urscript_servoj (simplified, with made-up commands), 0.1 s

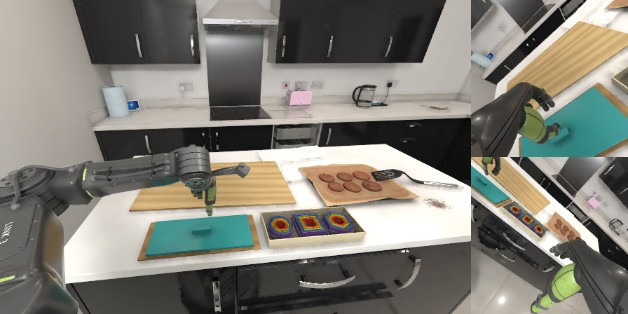R joints 84 55 -42 106 -88 96 -170, 446 -232 1198, 0 0 -100, 76 65 0, 96, tips 15 -12 123, 21 106 124, 4 106 125, -13 107 122, -28 104 102. L joints 95 72 -87 124 59 -93 84, 445 344 1047, 1 0 -100, -82 -58 0, 32, tips 15 -23 124, 23 -70 125, 6 -70 125, -10 -40 66, -21 -39 60. Torso joints 439. Base. Camera 96 45 1438, 76 46 -45, 52 -86 0
right: servoj([1.4688, 0.9524, -0.7307, 1.8445, -1.5320, 1.6771, -2.9696])
right: rq_move(0)
right: set_thumb([0.015, -0.012, 0.123])
right: set_index([0.021, 0.106, 0.124])
right: set_middle([0.004, 0.106, 0.125])
right: set_ring([-0.013, 0.107, 0.122])
right: set_little([-0.028, 0.104, 0.102])
left: servoj([1.6596, 1.2583, -1.5142, 2.1566, 1.0250, -1.6163, 1.4716])
left: rq_move(170)
left: set_thumb([0.015, -0.023, 0.124])
left: set_index([0.023, -0.070, 0.125])
left: set_middle([0.006, -0.070, 0.125])
left: set_ring([-0.010, -0.040, 0.066])
left: set_little([-0.021, -0.039, 0.060])
set_torso([0.439])
set_base([0.000, 0.000, 0.0000])

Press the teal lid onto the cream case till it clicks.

right: servoj([1.4696, 0.9496, -0.7326, 1.8421, -1.5342, 1.6770, -2.9695])
left: servoj([1.6582, 1.2577, -1.5151, 2.1525, 1.0240, -1.6138, 1.4697])
left: set_thumb([0.016, -0.024, 0.124])
left: set_index([0.023, -0.071, 0.125])
left: set_little([-0.021, -0.039, 0.059])
set_base([-0.017, -0.019, 0.0578])
